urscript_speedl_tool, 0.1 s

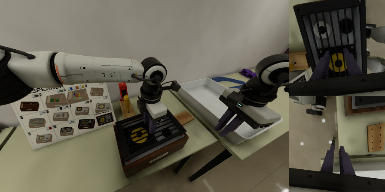R 308 354 210, 0 100 0, -16 0 99, 15. L 22 371 243, 0 100 1, 41 0 -91, 39. Base. Camera 1305, 0 63 77, 100 0 0

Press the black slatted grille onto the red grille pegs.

speedl(in_tool([0.000, 0.000, 0.000, 0.00, 0.00, 0.00]), a=5) # right
rq_move(226) # right
speedl(in_tool([0.003, -0.005, 0.025, 0.00, 0.00, 0.00]), a=5) # left
rq_move(197) # left
set_base([0.000, 0.000, 0.00])
